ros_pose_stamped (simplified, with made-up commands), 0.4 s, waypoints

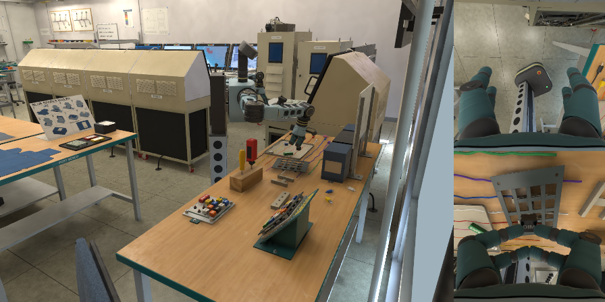R 322 -362 127, -17 11 -98, -48 -88 -1, 11, tips 19 -14 108, 19 13 109, -19 5 108, -19 -5 108. L 202 471 197, 0 0 -100, 86 -50 0, 112, tips 19 66 131, 19 -66 131, -19 -66 131, -19 66 131. Base. Camera -37 -1964 703, -1 94 -35, 100 0 -1
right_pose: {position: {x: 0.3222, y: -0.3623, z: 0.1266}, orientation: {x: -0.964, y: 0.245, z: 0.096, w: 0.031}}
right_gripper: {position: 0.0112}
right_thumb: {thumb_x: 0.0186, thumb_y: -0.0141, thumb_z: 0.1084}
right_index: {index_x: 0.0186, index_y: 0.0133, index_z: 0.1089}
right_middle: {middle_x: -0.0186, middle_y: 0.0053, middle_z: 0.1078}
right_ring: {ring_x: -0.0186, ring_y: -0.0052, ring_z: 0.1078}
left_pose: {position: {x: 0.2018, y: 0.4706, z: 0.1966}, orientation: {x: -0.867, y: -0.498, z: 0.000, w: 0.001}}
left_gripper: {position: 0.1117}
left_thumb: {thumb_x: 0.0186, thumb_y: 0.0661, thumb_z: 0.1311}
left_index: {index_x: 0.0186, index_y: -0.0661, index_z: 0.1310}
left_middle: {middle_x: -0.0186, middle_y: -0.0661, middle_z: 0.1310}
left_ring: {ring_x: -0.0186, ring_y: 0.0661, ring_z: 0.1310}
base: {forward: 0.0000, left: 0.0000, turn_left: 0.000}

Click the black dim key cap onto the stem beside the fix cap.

right_pose: {position: {x: 0.2407, y: -0.5008, z: 0.1368}, orientation: {x: -0.962, y: 0.253, z: 0.099, w: 0.028}}
right_gripper: {position: 0.0000}
right_thumb: {thumb_x: 0.0186, thumb_y: -0.0075, thumb_z: 0.1044}
right_index: {index_x: 0.0186, index_y: 0.0021, index_z: 0.1013}
right_middle: {middle_x: -0.0186, middle_y: -0.0036, middle_z: 0.1013}
right_ring: {ring_x: -0.0186, ring_y: 0.0036, ring_z: 0.1013}
left_pose: {position: {x: 0.2014, y: 0.4705, z: 0.1968}, orientation: {x: -0.867, y: -0.498, z: -0.001, w: 0.002}}
base: {forward: -0.0001, left: 0.0001, turn_left: 0.000}
